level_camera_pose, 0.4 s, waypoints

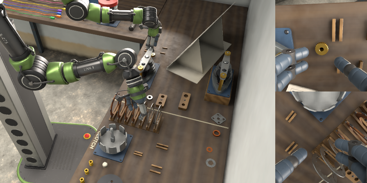R -11 883 733, 0 100 0, -51 0 86, 42, tips 0 -30 146, 12 29 146, -12 29 146. L 77 979 1280, -2 100 -3, 44 4 90, 39, tips 0 29 146, 12 -27 146, -12 -27 146. Base. Camera 1863, -1 72 69, 100 1 0
R497721433500600500449500586042t500500500i500500500m500500500 L519745570498600497544504590039t500500500i500500500m500500500 B500500500

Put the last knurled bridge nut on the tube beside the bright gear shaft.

R497721433500600500449500586043m500501500 L519756570498600497543504590038
